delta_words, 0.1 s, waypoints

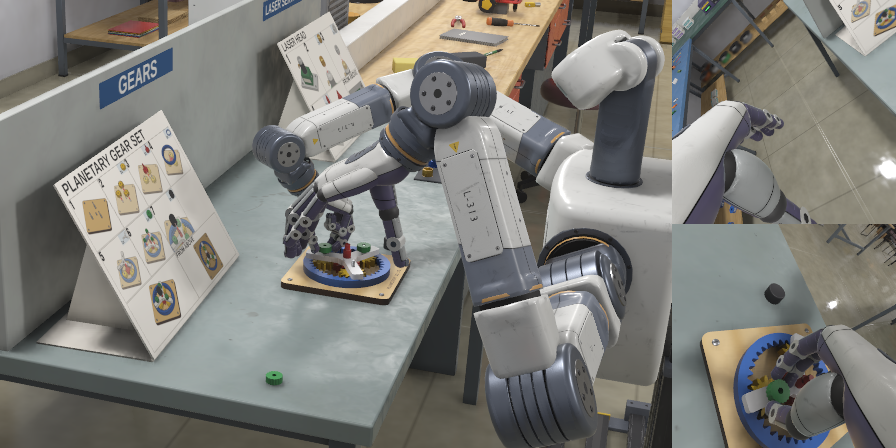R 18 773 1849, 0 100 0, 88 0 47, 20, tips 14 28 124, 24 64 125, 6 64 126, -10 42 56, -22 41 51. L 39 489 1158, 0 100 0, 96 0 -27, 96, tips 15 12 123, 21 -106 124, 4 -106 125, -13 -107 122, -28 -104 102. Camera 828, 2 37 93, 100 -5 0

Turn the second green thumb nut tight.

R up 7 ccw 39 open 4t500498500i500502500m500502500r500500500l500500500 L right 1
